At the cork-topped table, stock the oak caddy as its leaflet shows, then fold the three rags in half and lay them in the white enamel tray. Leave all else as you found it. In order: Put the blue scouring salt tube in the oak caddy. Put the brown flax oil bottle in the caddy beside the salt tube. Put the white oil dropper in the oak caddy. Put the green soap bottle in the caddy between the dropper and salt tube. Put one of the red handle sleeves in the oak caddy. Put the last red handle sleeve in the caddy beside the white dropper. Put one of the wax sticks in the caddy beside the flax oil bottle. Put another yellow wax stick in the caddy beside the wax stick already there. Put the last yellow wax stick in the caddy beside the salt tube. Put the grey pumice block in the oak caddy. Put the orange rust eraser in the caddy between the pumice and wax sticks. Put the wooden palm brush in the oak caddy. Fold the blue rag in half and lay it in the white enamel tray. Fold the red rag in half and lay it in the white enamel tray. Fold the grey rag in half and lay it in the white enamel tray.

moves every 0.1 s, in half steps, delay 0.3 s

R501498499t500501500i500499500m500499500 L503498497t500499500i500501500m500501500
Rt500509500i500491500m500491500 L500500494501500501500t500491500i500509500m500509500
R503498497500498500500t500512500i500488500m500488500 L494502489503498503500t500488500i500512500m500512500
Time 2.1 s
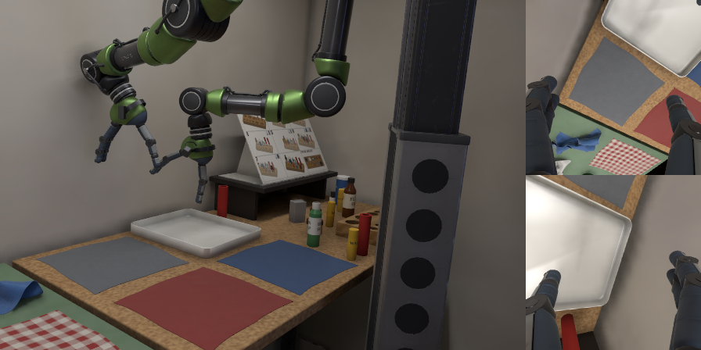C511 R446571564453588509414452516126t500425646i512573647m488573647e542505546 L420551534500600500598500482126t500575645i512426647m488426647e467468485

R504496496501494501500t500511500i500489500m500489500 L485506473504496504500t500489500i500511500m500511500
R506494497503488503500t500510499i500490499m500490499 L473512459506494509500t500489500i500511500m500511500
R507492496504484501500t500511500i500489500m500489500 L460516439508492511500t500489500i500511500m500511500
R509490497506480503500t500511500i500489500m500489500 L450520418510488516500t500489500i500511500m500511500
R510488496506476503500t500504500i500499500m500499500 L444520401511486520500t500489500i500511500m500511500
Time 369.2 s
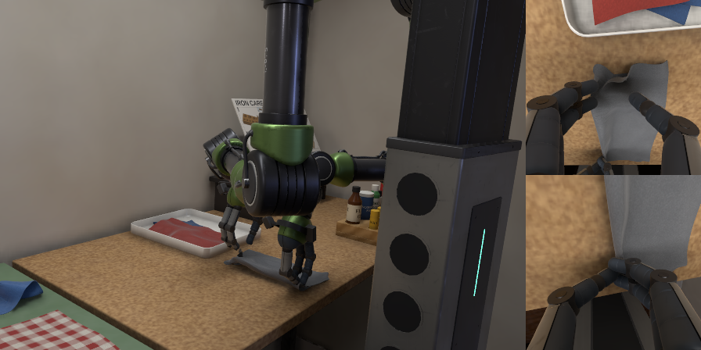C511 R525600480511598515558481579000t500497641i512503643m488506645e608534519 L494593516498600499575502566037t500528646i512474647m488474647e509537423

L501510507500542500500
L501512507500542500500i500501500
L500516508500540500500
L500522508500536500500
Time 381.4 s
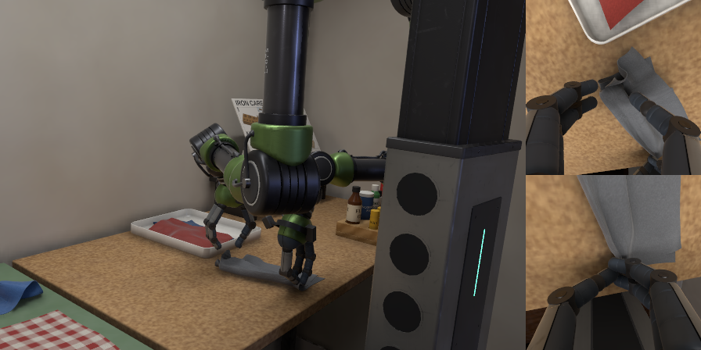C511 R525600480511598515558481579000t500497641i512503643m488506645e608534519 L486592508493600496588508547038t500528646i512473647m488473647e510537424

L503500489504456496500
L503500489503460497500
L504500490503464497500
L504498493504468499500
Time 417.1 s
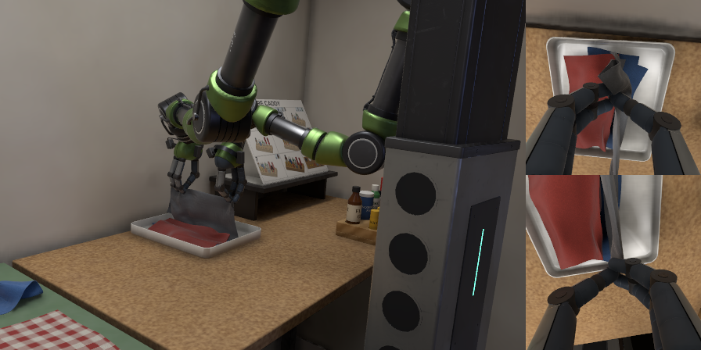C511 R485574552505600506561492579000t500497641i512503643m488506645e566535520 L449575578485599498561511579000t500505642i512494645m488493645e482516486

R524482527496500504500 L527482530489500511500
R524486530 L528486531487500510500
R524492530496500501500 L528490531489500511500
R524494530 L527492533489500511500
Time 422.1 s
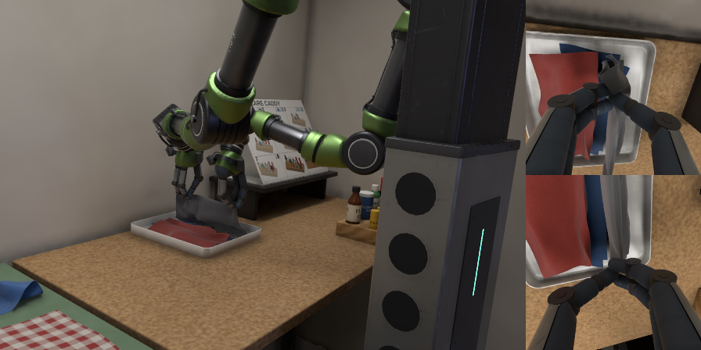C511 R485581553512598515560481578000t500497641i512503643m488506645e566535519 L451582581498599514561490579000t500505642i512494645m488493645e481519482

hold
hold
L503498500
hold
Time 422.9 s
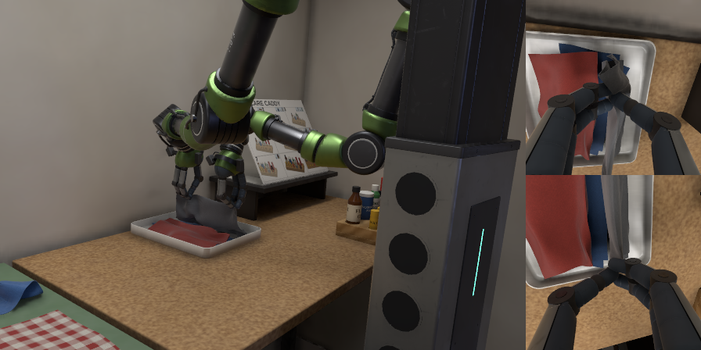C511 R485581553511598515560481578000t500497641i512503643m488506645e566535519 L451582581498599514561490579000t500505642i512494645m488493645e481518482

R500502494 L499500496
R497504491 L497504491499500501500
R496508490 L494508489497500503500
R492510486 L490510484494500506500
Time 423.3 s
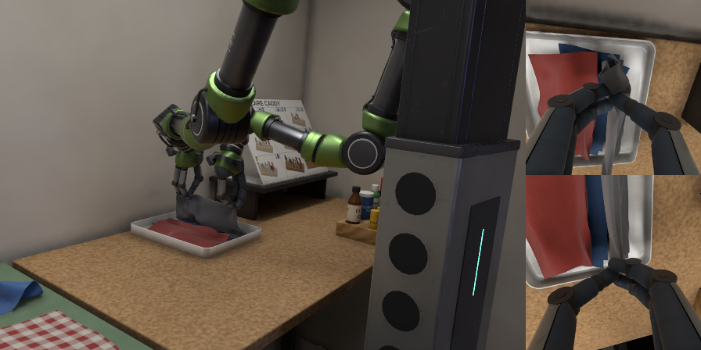C511 R485581553511598515560481578000t500497641i512503643m488506645e566535519 L451582581498599514561490579000t500505642i512494645m488493645e481518482

R490512484501500499500 L486512480491500508500
R489514483 L485512476490500510500
R487514482 L485512476489500508500
R487514482503500500500 L485510476489500508500
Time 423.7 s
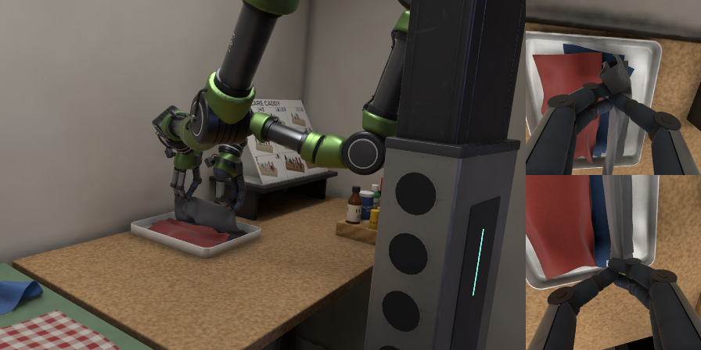C511 R484583551512598515560481578000t500497641i512503643m488506645e565535518 L450584579496599512561493579000t500505642i512494645m488493645e481519482

R487512482 L485510476487500510500
R490514482 L485510476487500510500
R489512483501500499500 L485512476487500510500
R489514483 L485512476487500510500
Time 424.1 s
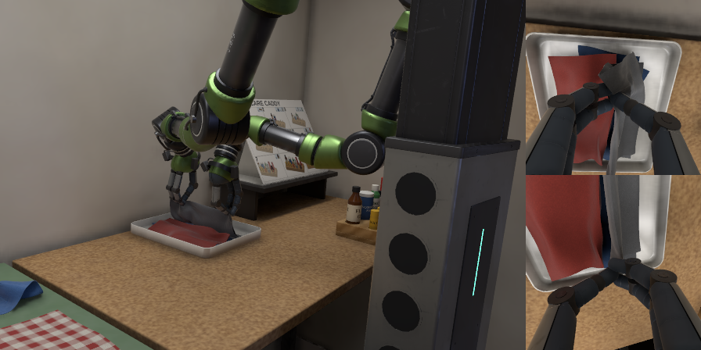C511 R482585549512598516560480578000t500497641i512503643m488506645e564535518 L447586575491599505561501579000t500505642i512494645m488493645e481519481

R489514483503500497500 L485512476486500511500
R490514484 L485514476486500511500
R490514484504498499500 L487512476486500511500
R493514487 L489512480489500511500
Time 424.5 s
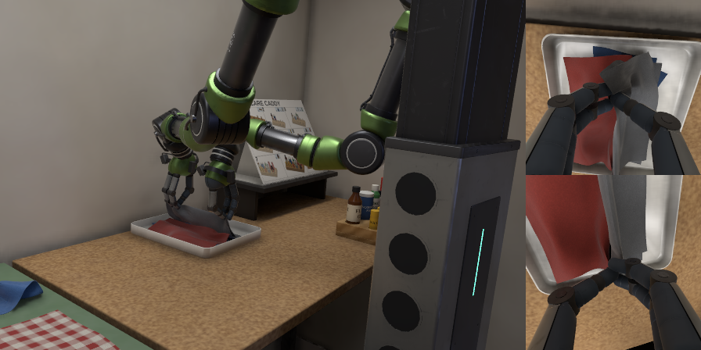C511 R480588546513598517560478577000t500497641i512503643m488506645e563535518 L444588571485599498561511579000t500505642i512494645m488493645e481518482

R493510487 L492510483491500508500
R494506491501500499500 L493508487493500507500
R496504493 L496504490
hold
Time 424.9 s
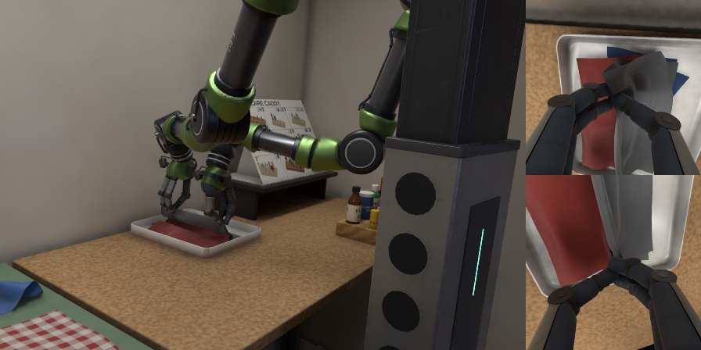C511 R478590544514597519559477577000t500497641i512503643m488506645e562535517 L442590568480597491560520578000t500505642i512494645m488493645e481518482

hold
hold
hold
hold
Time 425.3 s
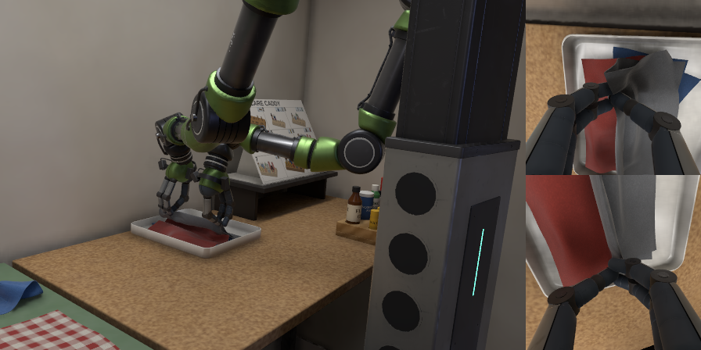C511 R478591543515597519559476577000t500497641i512503643m488506645e562534517 L441591567478597489559522577000t500505642i512494645m488493645e481518483

hold
R503500500
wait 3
L500500497
R501500499
R500502497 L499504493499500501500
R499504496 L497506491
R496508493499500501500 L494510489497500503500
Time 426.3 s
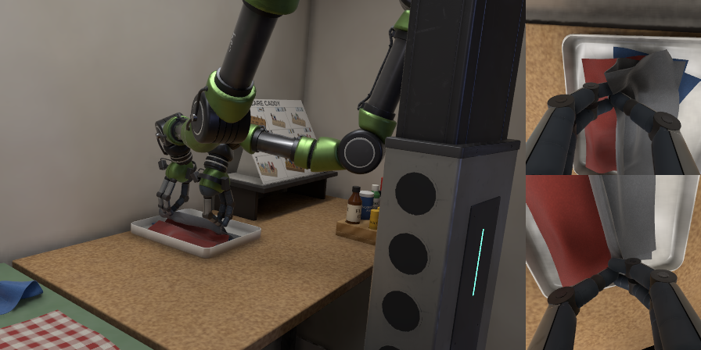C511 R478591543515597519559476577000t500497641i512503643m488506645e562534517 L441591566478597489559522577000t500505642i512494645m488493645e481518483

R494510491 L493512487497500503500
R494512491497500503500 L492514486496500504500
R494512491 L493514484496500504500
R496510493497500503500 L494514486
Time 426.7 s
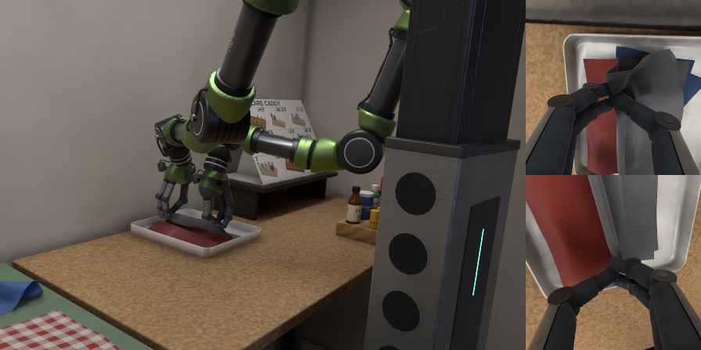C511 R477592543514597519559476577000t500497641i512503643m488506645e561534517 L440593565477597488559524577000t500505642i512494645m488493645e481518482

R496508493 L494510489497500503500
L496508490
R499504496
hold
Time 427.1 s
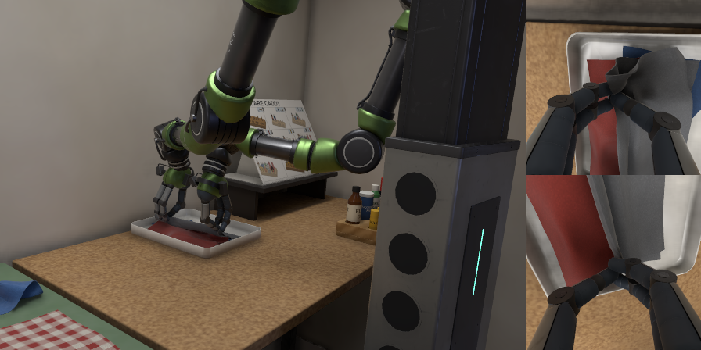C511 R476594542513598517559478578000t500497641i512503643m488506645e561534517 L439595563475596486559527577000t500505642i512494645m488493645e481518482

hold
hold
R500498497 L500498497
R499498496t500506497i500496498m500492496 L499498496t500492496i500507497m500508497
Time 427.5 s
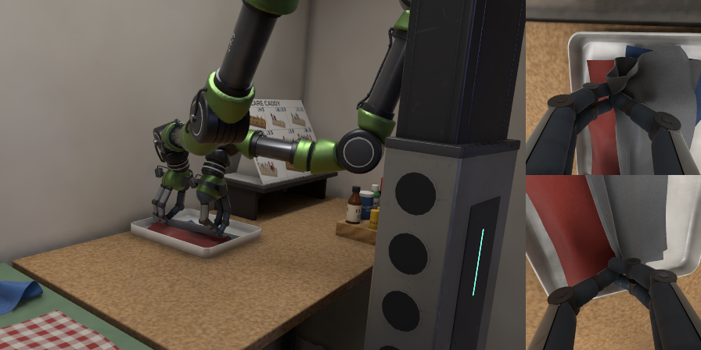C511 R476595541513598517559479578000t500497641i512503643m488506645e561534517 L438596562475596485558527576000t500505642i512494645m488493645e480518482

Rt500495502i500505502m500501500 L499498493t500502501i500498500m500499500
R497498494t500489504i500510503m500507502 L499498493t500509503i500492502m500493502
Rt500484504i500513503m500511502 L499498493t500513503i500489502m500490502
R499500493t500489503i500509502m500508501 L497498494t500510502i500492501m500492501
R499500493t500492501i500508501m500507500 L497500494t500508500i500493500m500493500
R499500493m500504500 L497500494t500504500m500496500
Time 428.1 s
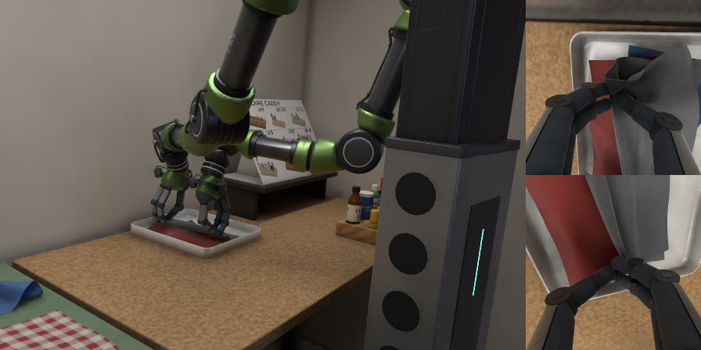C511 R476594541513598517559479578006t500488645i512511646m488512646e561534517 L438596562475596485558527576008t500513645i512488646m488488646e480519481

R497498494t500496500i500505500m500505500 L499500493t500504500i500496500m500495500
R497498494t500497500i500504500 L499498493t500504500i500495500m500495500
R497498494t500496500i500505500m500504500 L499498493t500504500
hold
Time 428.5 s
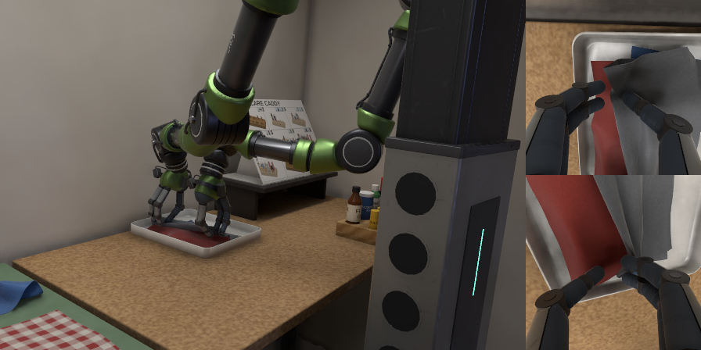C511 R475595540513598517559479578022t500480646i512518647m488519647e561534517 L437596561475596485558527576022t500520645i512481646m488481647e480519481

R499498496i500502500 L499498496
hold
hold
hold
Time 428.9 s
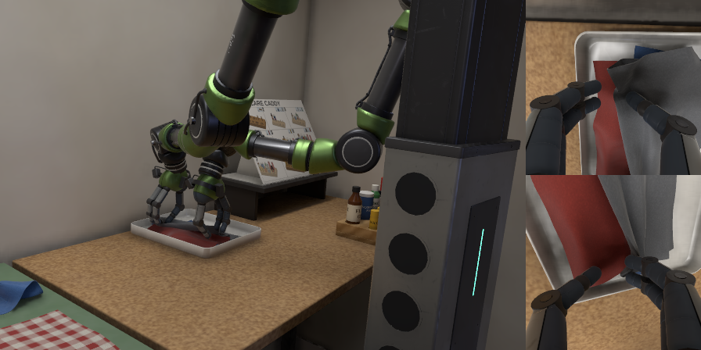C511 R475595539513598517559479578029t500476646i512523647m488523647e560534517 L437596560475596485558527576030t500524645i512477646m488477646e480519480

L501496499
R501496499499500501500
R501492499 L500492497
R500488497 L501488496501500499500
R499484496499500501500 L500484494
R499482493 L500480494503500497500
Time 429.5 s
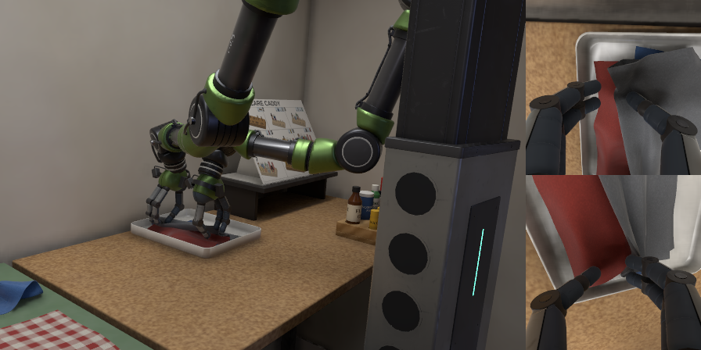C511 R474594539513598517559479578030t500476646i512523647m488523647e560534517 L437596560475596485558527576030t500524645i512477646m488477646e480520480

R499478493497500503500 L500478494
R499478493 L499476496503500497500
R497478494 L500478494503500497500
R499478496499502501500 L500478494503500497500
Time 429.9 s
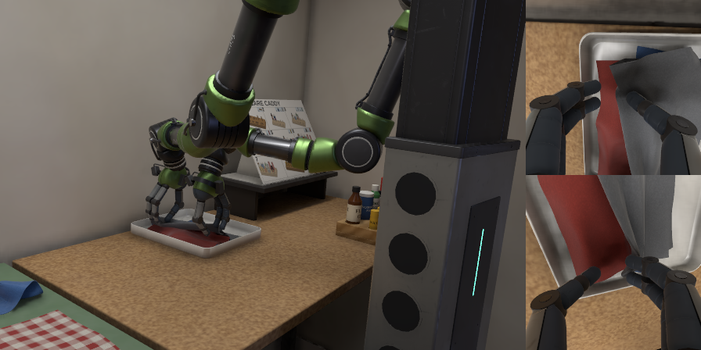C511 R474592538512598516559480578030t500476646i512523647m488523647e560534517 L436594560476596486559526577030t500524645i512477646m488477646e481521479

R499480496 L500480494
R499482496499500501500 L499482496501500499500
R499488496499500501500 L500486497
R500492497 L500490497501500499500
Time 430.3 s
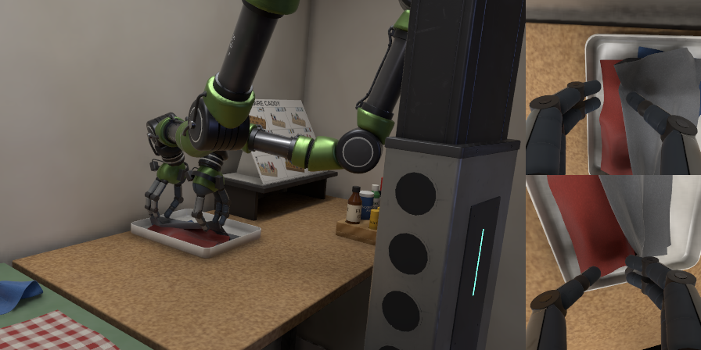C511 R473588538511598515560482578030t500476646i512523647m488523647e560534517 L436590559477597488559524577030t500524645i512477646m488477646e481522477

hold
R501496499
L501498499
R501498499
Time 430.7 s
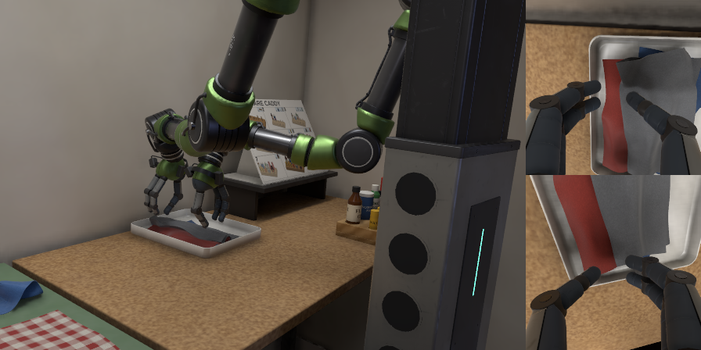C511 R473587537510598514560483578030t500476646i512523647m488523647e560534517 L436588559478597488559523577030t500524645i512477646m488477646e481522477

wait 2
R504496499 L503494497
R504490499499500501500 L503490494501500499500
R510482499 L503480489
R513472499499500504500t500499500i500502500m500501500 L502468484503498497500t500501500i500499500m500498500
R520460497499500504500 L502456476506498497500
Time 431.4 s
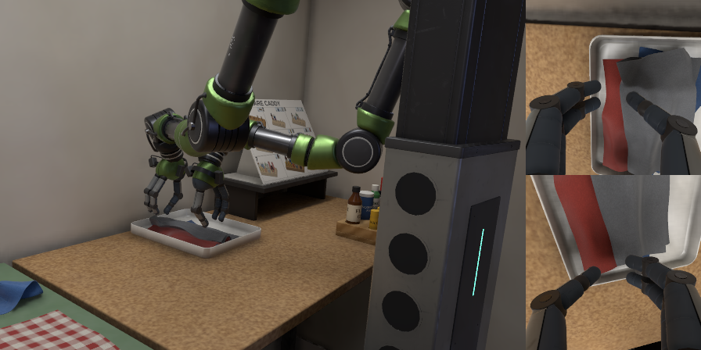C511 R473586537510598514560483578030t500476646i512523647m488523647e560534517 L436588559478597488559523577030t500524645i512477646m488477646e481522476

R523450497497500506500t500496500i500504500m500504500 L505446470507500496500t500504500i500496500m500496500
R527446496497498506500m500504500 L505440465509500494500
R530446496496498507500t500497500i500503500 L506440463507500493500t500504500i500496500m500496500
R534448495499500507500t500496500i500504500m500505500 L507442459507500493500t500504500i500496500m500496500
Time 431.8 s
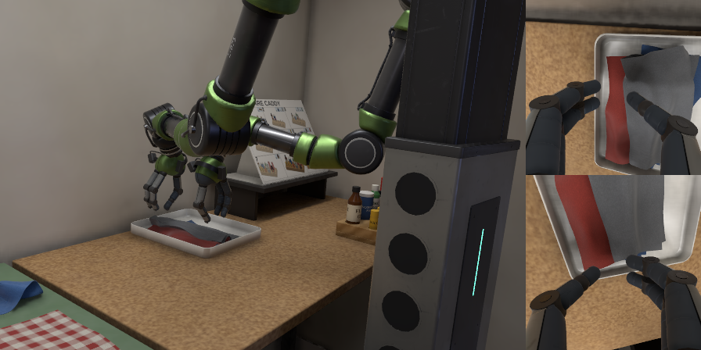C511 R476581537508599513561485578033t500474646i512525647m488524647e563535516 L436582555480598491559519578033t500526645i512476646m488475647e482524472

R538452493499500507500 L509446455509500494500t500504500i500496500m500496500
R541456496499500507500t500494500i500506500m500506500 L509452449t500505500i500495500m500495500
R544460499500500508500t500497500i500503500m500503500 L508458442507500499500i500496500m500496500
R547464502500500508500t500494500i500506500m500506500 L509464438506500500500t500505500i500494500m500494500
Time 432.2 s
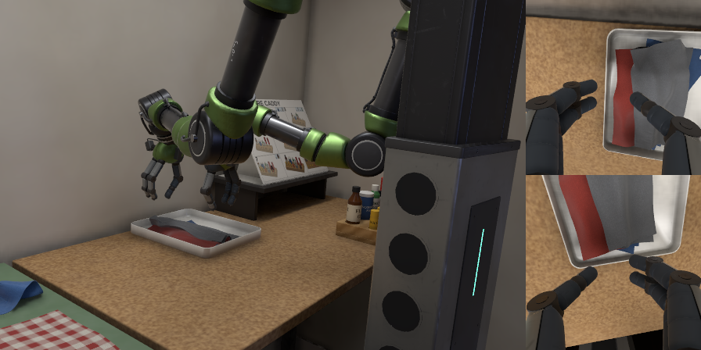C511 R480573537504599511561489579041t500470646i512528647m488529647e568536515 L437573550483598495560514579042t500530645i512471647m488471647e483528466

R548468500501500507500t500497500i500504500m500503500 L509466435506500500500i500496500m500496500
R550470499501498507500t500493500i500507500m500507500 L509468435506500500500t500506500i500494500m500494500
R550472499503498509500t500497500i500504500m500503500 L512472435506500500500t500504500i500496500m500496500
R551472498503500509500t500493500i500507500m500507500 L512474435506500500500t500506500i500493500m500493500
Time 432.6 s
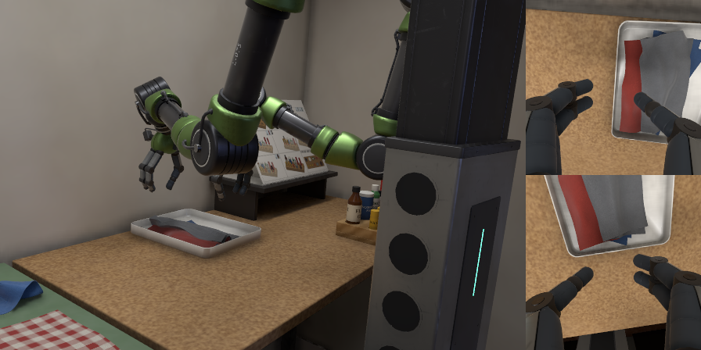C511 R488566537499599511561492579053t500464646i512534647m488535647e575537513 L439566540484599500560510579054t500536645i512465647m488465647e486531458

R551474498501500507500t500496500i500504500m500504500 L512474435506500500500t500504500i500496500m500496500
R551474498501500507500t500493500i500507500m500507500 L512472435506500500500t500507500i500493500m500493500
R551474498501500507500t500496500i500504500m500504500 L510472434504500501500t500504500i500496500m500496500
R551474498503500509500t500493500i500507500m500507500 L512472432504500501500t500507500i500493500m500493500
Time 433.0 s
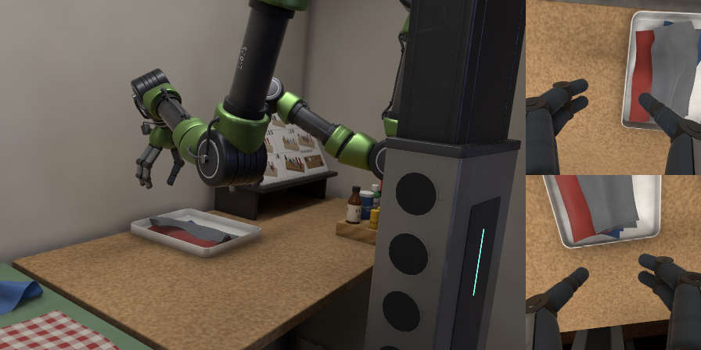C511 R494562537494599512561494579064t500459646i512540647m488540647e582538510 L440562531484599503560507580064t500541645i512460647m488460647e490534451

R551472498503500509500t500496500i500504500m500504500 L512474432506500503500t500503500i500496500m500496500
R551474498501500507500t500493500i500507500m500507500 L513474434507500501500t500506500i500493500m500494500
R551474498501500507500t500496500i500504500 L512474435t500504500i500496500
R545476498503500506500t500494500i500507500m500507500 L510476442506500500500t500507500i500494500m500493500
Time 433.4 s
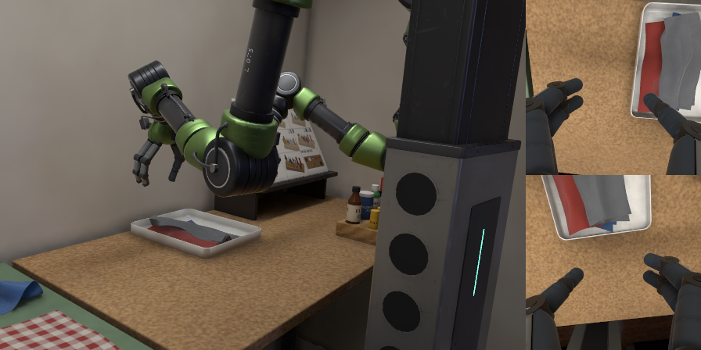C511 R502558537490599513561496579077t500452646i512546647m488546647e590537506 L442558520483598507560505580077t500548645i512454647m488454647e495536443

R537480497503500506500 L509480452t500504500i500497500m500496500
R527486499t500494500i500507500m500506500 L506486466503500500500t500506500i500493500m500493500
R518490499 L504490476i500495500
hold
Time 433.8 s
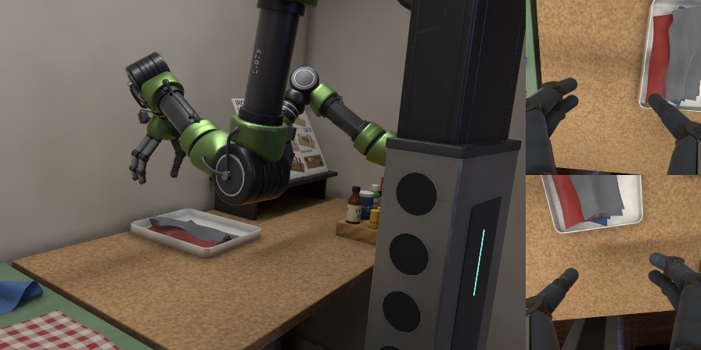C511 R510554537486598514561498579089t500446646i512553647m488553647e596537502 L443554510482598510560502580089t500554645i512448647m488447647e499537437

Lt500502500m500499500
hold
hold
hold
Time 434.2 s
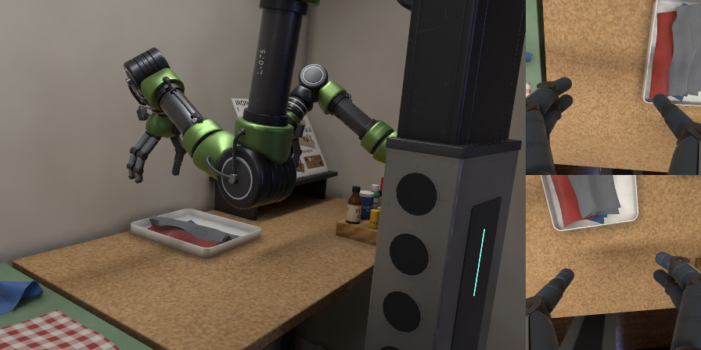C511 R513552537485598514561498579099t500442646i512558647m488557647e597537501 L444552507482598511560502580099t500558646i512443647m488442647e501537436

hold
hold
hold
hold
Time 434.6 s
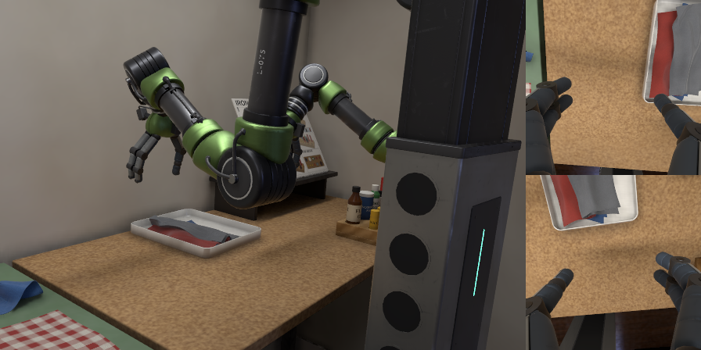C511 R513552537485598514561498579099t500442646i512558647m488557647e597537501 L444552507482598511560502580100t500559646i512442647m488442647e501537436

hold
hold
hold
hold
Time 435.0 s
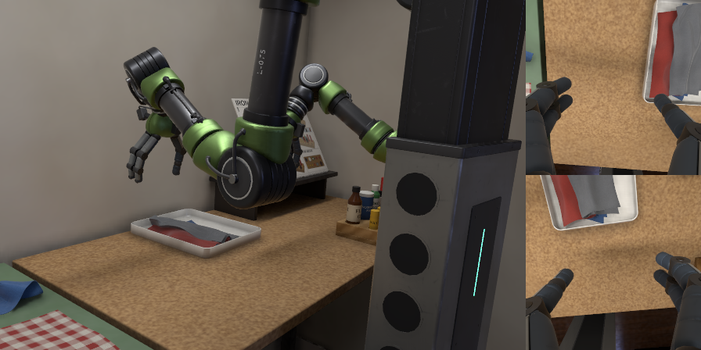C511 R513552537485598514561498579099t500442646i512558647m488557647e597537501 L444552507482598511560502580100t500559646i512442647m488442647e501537436

done
